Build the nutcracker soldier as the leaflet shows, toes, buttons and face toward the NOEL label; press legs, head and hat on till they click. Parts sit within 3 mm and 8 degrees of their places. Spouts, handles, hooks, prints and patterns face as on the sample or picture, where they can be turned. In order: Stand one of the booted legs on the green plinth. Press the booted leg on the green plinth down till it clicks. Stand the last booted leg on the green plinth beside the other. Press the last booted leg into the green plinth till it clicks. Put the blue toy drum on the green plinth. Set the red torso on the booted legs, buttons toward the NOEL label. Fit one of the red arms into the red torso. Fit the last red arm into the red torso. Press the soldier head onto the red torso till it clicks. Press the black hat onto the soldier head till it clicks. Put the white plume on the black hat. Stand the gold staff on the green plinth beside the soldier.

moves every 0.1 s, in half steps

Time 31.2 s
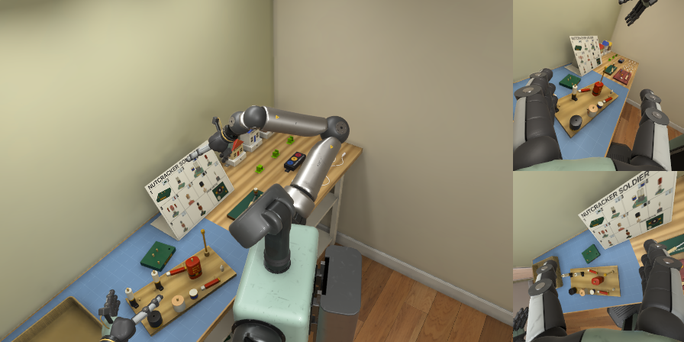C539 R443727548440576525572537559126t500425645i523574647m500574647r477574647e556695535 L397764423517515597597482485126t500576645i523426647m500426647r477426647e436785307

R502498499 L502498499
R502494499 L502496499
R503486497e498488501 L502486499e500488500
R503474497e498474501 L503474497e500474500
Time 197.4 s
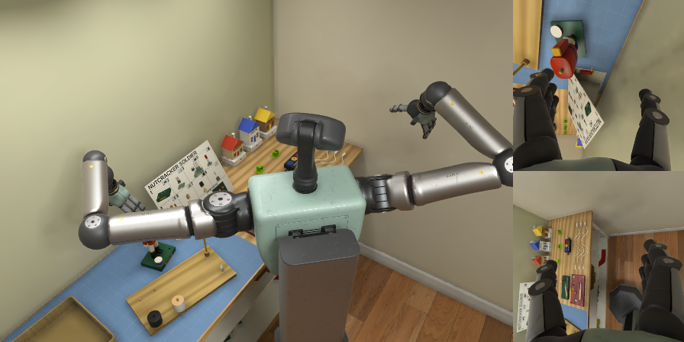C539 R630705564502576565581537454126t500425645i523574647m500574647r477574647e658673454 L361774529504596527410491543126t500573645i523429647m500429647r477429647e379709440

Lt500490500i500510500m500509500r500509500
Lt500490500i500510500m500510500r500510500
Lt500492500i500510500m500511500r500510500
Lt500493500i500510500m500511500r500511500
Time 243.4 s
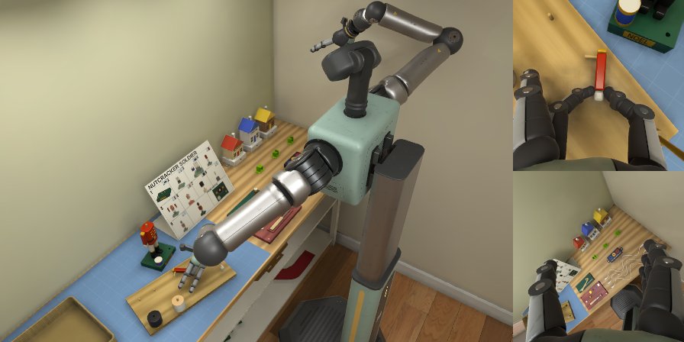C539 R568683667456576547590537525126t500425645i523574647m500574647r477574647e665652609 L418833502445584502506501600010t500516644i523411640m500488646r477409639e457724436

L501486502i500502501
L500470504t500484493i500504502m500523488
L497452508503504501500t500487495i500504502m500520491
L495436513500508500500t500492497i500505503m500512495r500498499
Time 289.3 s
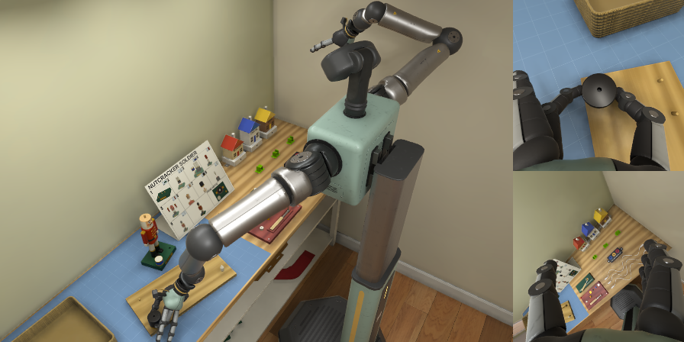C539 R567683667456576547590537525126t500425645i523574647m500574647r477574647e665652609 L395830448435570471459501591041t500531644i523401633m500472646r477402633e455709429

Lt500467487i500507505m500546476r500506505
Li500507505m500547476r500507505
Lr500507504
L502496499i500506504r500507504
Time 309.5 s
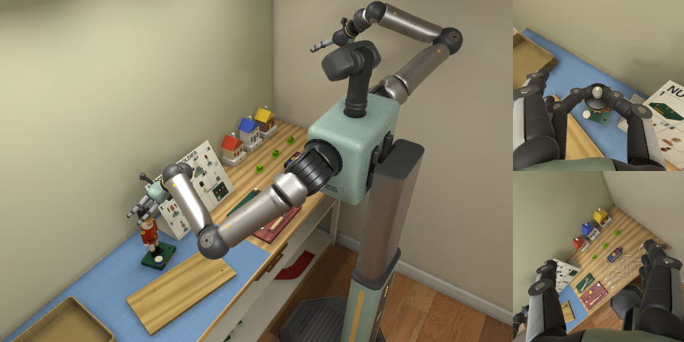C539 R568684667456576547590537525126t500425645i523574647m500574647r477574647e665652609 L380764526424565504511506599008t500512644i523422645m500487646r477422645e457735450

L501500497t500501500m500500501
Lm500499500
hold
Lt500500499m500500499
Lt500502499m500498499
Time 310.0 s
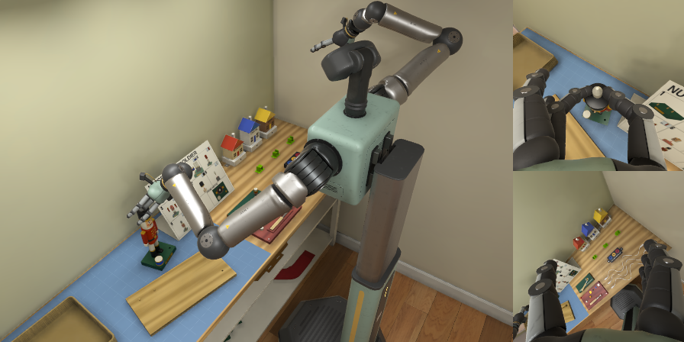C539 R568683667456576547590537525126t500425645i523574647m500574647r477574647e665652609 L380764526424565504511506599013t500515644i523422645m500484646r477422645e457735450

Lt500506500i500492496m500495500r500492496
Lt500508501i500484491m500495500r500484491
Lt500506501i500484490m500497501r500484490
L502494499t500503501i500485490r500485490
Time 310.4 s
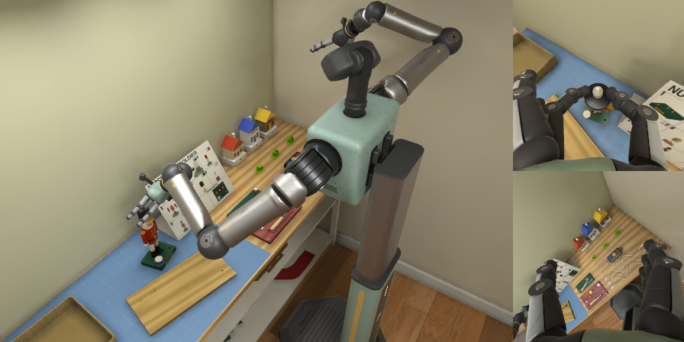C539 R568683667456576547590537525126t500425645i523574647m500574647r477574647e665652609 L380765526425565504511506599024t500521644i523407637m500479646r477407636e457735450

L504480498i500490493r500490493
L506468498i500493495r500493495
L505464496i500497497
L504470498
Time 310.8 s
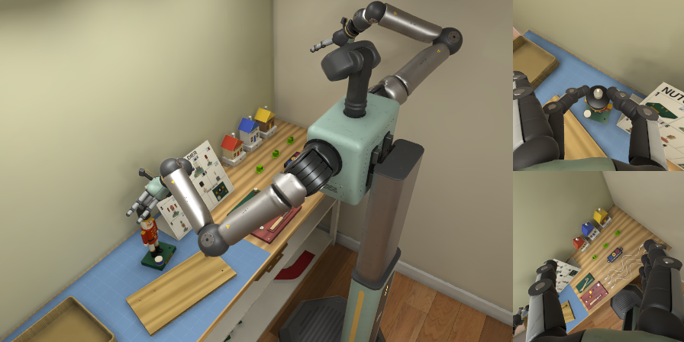C539 R568683667456576547590537525126t500425645i523574647m500574647r477574647e665652609 L380759526424565504511506599025t500522645i523399631m500479647r477399631e457736454

L503480497i500498498r500498498
Li500496496
L501498497i500496496
Lt500498500i500497497m500502500r500498498
Lt500495500m500505500
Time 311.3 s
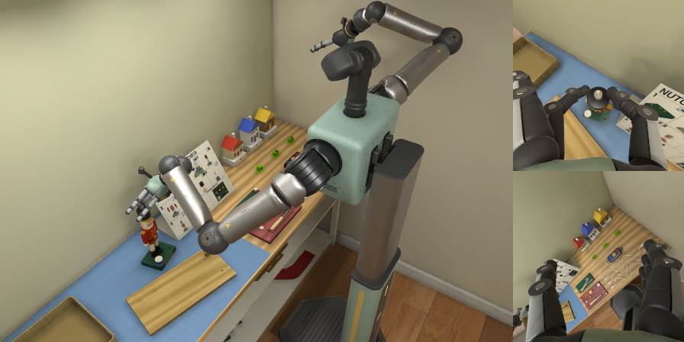C539 R568683667456576547590537525126t500425645i523574647m500574647r477574647e665652609 L380757526424565504511506599024t500522645i523401632m500480647r477399631e456737456

Lm500505500
Lt500495500m500505500
Lt500495500m500505500
Lt500495500m500505500
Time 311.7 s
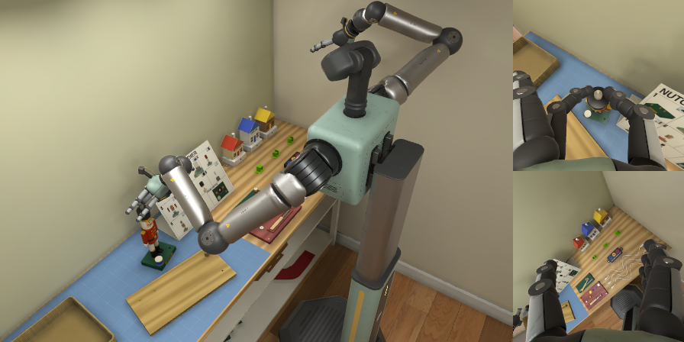C539 R568683667456576547590537525126t500425645i523574647m500574647r477574647e665652609 L380757526424565504511506599014t500517645i523401632m500485647r477400631e456737456

Lt500495500m500506500
Lt500495500m500506500
Lt500495500m500506500
Lt500495500m500506500
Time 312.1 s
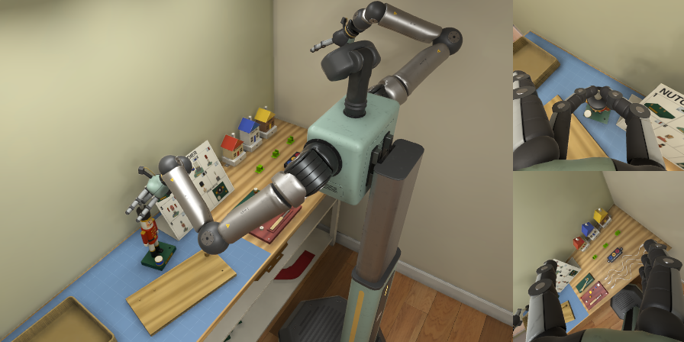C539 R568683667456576547590537525126t500425645i523574647m500574647r477574647e665652609 L380757526424565504511506599002t500511645i523401632m500491647r477400631e456737456

L503500497t500495500
L503506497t500492497i500498498m500512494r500499499
L501514497t500488494i500503502m500519490r500504503
L501516497t500495498i500508506m500508496r500509507
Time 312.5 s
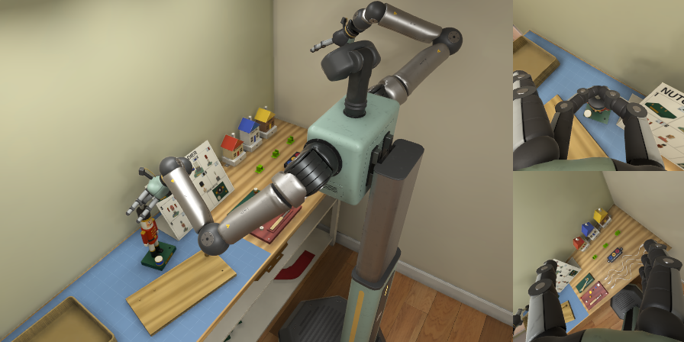C539 R568684667456576547590537525126t500425645i523574647m500574647r477574647e665652609 L380759526424565504511506599000t500507645i523403634m500496646r477402633e457736455

L503520497t500495498i500504503m500509497r500505504
L504526498i500497498r500498499
L501524497i500493495m500509496r500494495
L501524497i500493494r500494495
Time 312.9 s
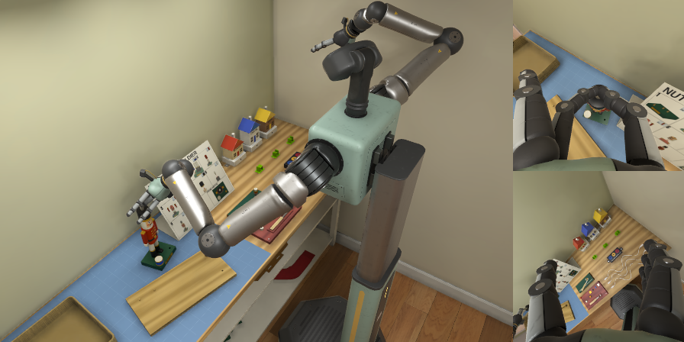C539 R568684667456576547590537525126t500425645i523574647m500574647r477574647e665652609 L381760526423564504510506599000t500507645i523406637m500496646r477406636e457735452

hold
Li500497497r500501500
hold
L499520498
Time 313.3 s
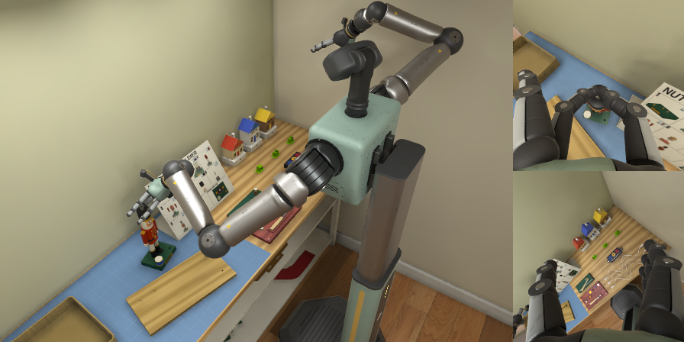C539 R568684667456576547590537525126t500425645i523574647m500574647r477574647e665652609 L381760526423564504510506599000t500507644i523406637m500495646r477405635e457735451

L499514498i500495496r500499500
L499508498t500496499i500496497m500507498e505512511
L500502500t500499499i500499499m500502499r500501500e504512516
L500496500t500501500i500501501m500499500r500501500
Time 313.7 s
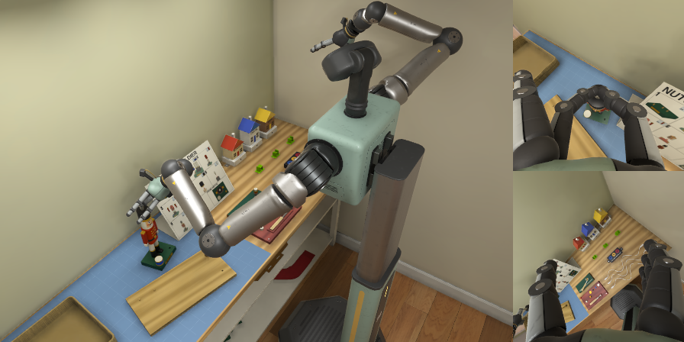C539 R568684667456576547590537525126t500425645i523574647m500574647r477574647e665652609 L380760526424565504511506599000t500507644i523405635m500494647r477405635e457737453

L501488497
L503476501t500501500i500502502m500499500r500500499e502514532
L503468507501502502500t500503500i500498499m500497500r500498499e521540552
L503476501500500500500t500507500i500495496m500494500r500496497e537562558
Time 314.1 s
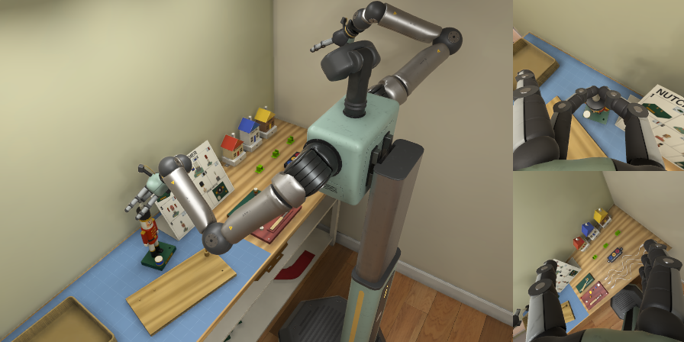C539 R568683667456576547590537524126t500425645i523574647m500574647r477574647e665652609 L380755527424565505512506599000t500509645i523406636m500492647r477404634e459741460

L503492492t500507500m500494500r500496497e531544539
Li500494495m500495500r500495496e512514512
Li500496496
L502498495500500500500i500497497
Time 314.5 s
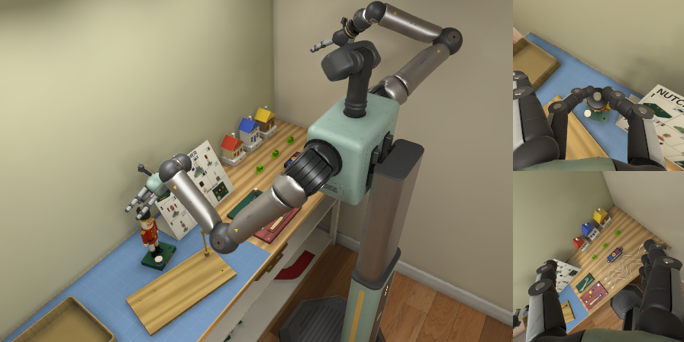C539 R568684667456576547590537524126t500425645i523574647m500574647r477574647e665652609 L380755526425566504511506599010t500515645i523400631m500487647r477399630e463747465

Li500497498
Li500497498
L504498498t500502500i500497497m500498500
L514506498501500502500t500506500m500494500
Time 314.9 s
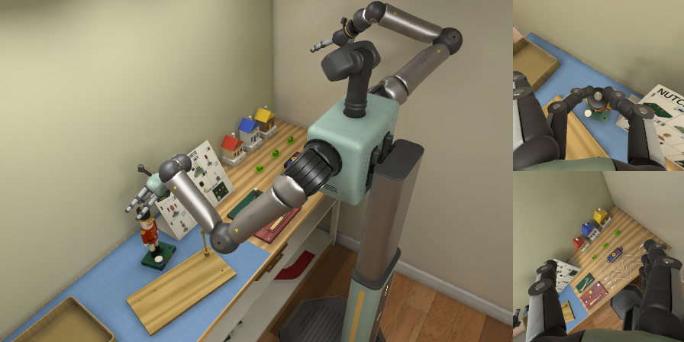C539 R568683667456576547590537524126t500425645i523574647m500574647r477574647e665652609 L381755526425565504511506599013t500516645i523399631m500485647r477398629e463748466

L529516497502500504500t500507500m500493500e519514473
L546526496502500506500i500497497e529518455
L560532494502500506500e523512441
L573540494503500507500e515490422
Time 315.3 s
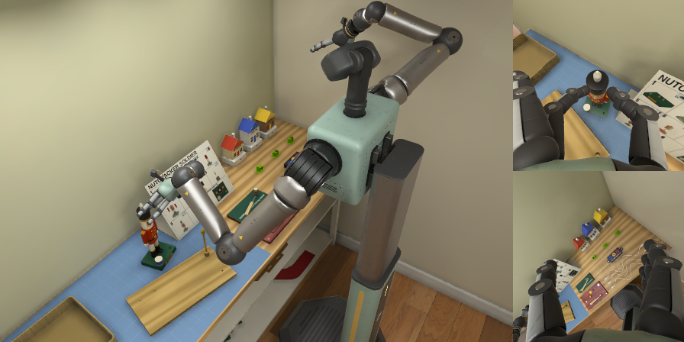C539 R568683667456576547590537525126t500425645i523574647m500574647r477574647e665652609 L391761526422562505510505599025t500522645i523400632m500479647r477398629e468751457

L579546493504500509500e501468409
L584550493506500508500e487446412
L585552495505502507500e474432431
L585552495503502507500e463426457
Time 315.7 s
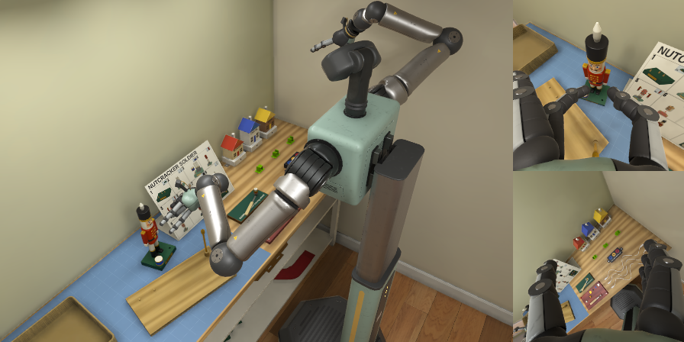C539 R568683667456576547590537524126t500425645i523574647m500574647r477574647e665652609 L410772525418557507511503599025t500522645i523400632m500479647r477398629e466741439

L584554493503500507500e460436486
L583554492503500507500e467460509
L579552493503500507500
L571546494502500506500
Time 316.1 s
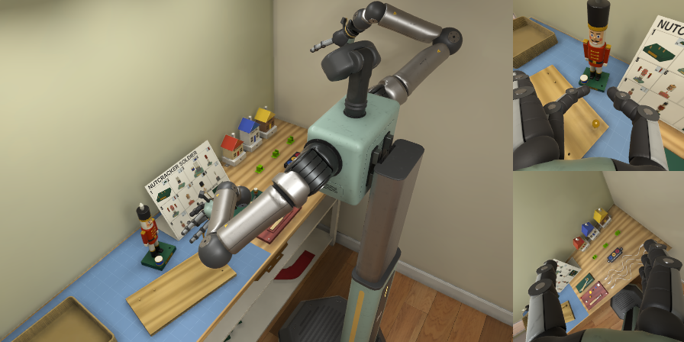C539 R568684667456576547590537524126t500425645i523574647m500574647r477574647e665652609 L427783524415551509511501599025t500522645i523400632m500479647r477398629e459732440

L560536494502500504500
L545528494502500504500
L529518497
L513508499
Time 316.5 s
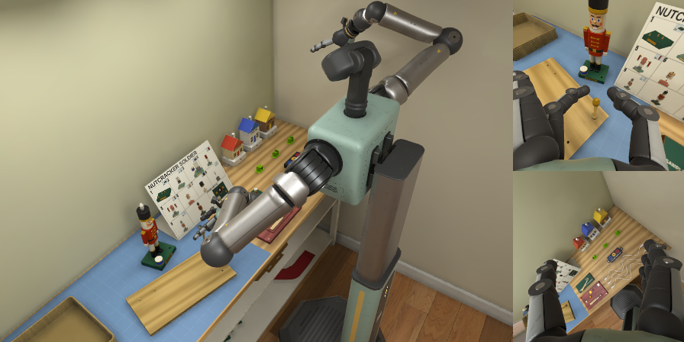C539 R568683667456576547590537525126t500425645i523574647m500574647r477574647e665652609 L435788523413549509511500599025t500522645i523400632m500479647r477398629e460735443

hold
L501500497
hold
L501498497
hold
L501506497
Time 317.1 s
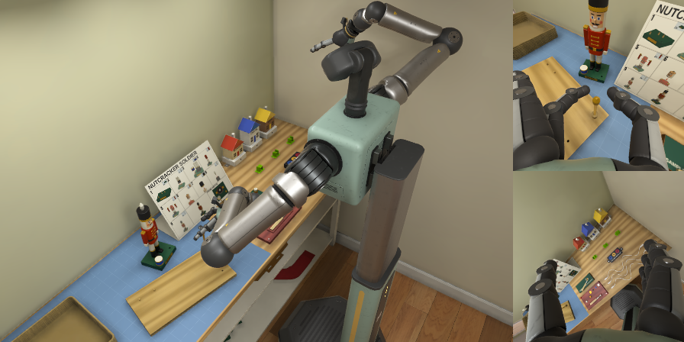C539 R568684667456576547590537525126t500425645i523574647m500574647r477574647e665652609 L435788523414549509511500599025t500522645i523400632m500479647r477398629e460735443

L498522496
L497534497
L498540496
L498538496
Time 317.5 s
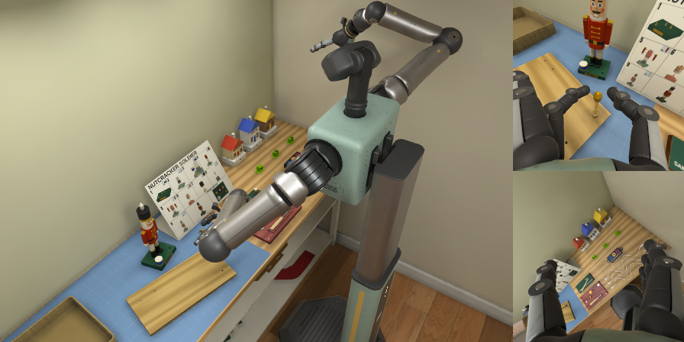C539 R568684667456576547590537524126t500425645i523574647m500574647r477574647e665652609 L435796523414549510511500599025t500522645i523400632m500479647r477398629e458735448

L501530497
L501520497e491492519
hold
hold
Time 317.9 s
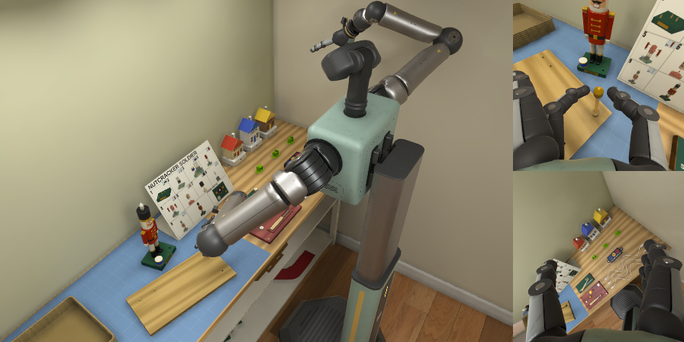C539 R568684667456576547590537525126t500425645i523574647m500574647r477574647e665652609 L435800523414549510511500599025t500522645i523400632m500479647r477398629e456734452

hold
Lt500497500i500497498m500503500
Lt500496500m500505500
Lt500496500m500505500
Lt500496500m500505500
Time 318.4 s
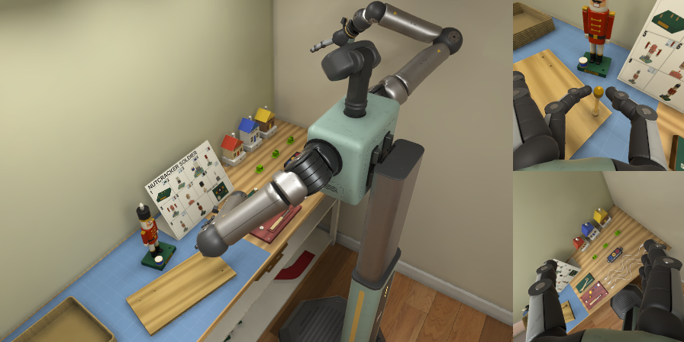C539 R568684667456576547590537525126t500425645i523574647m500574647r477574647e665652609 L435800523414550510511500599019t500520645i523398630m500483647r477398629e456734452

Lt500496500m500505500
Lt500496500m500505500
Lt500496500m500505500
Lt500497499m500506498
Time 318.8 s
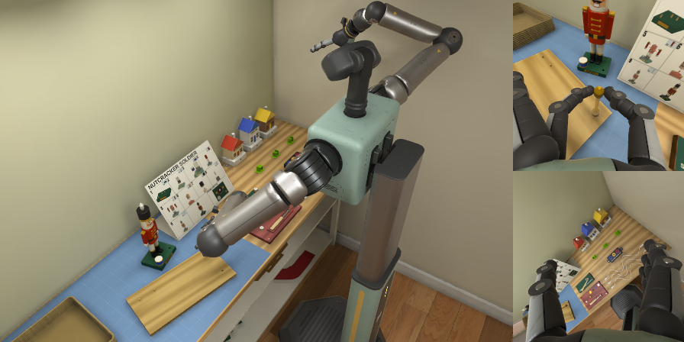C539 R568684667456576547590537525126t500425645i523574647m500574647r477574647e665652609 L435800523414550510511500599012t500517645i523398629m500486647r477398629e456734452

Lt500491496i500505504m500515493r500504504
L501500497t500486493i500506505m500523487r500506505
Lt500484493i500506505m500524487r500506505
Lt500484493i500506505m500524488r500506505
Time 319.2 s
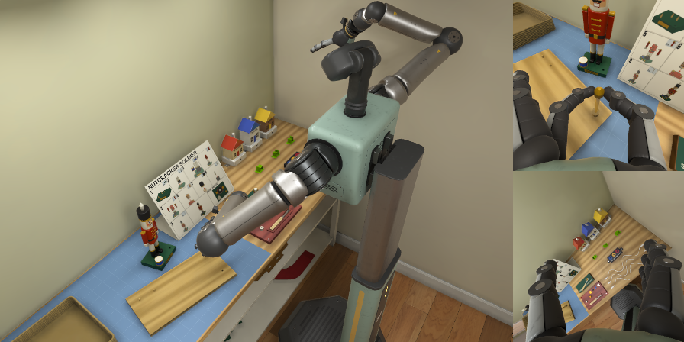C539 R568684667456576547590537525126t500425645i523574647m500574647r477574647e665652609 L435800523414550510511500599009t500515644i523402633m500489646r477402633e456734452

Li500506505r500506505
Lt500489496i500507505m500517493r500507505
Lt500493498i500507504m500510496
Li500506504m500511496
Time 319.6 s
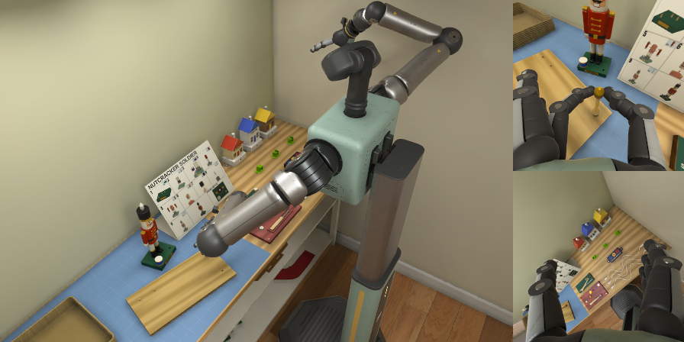C539 R568684667456576547590537525126t500425645i523574647m500574647r477574647e665652609 L435800523414549510511500599009t500515644i523409639m500488646r477409639e456734452

Li500507504r500504502
L500498496i500507504r500505503
Li500504502r500505503
Li500503501r500505502
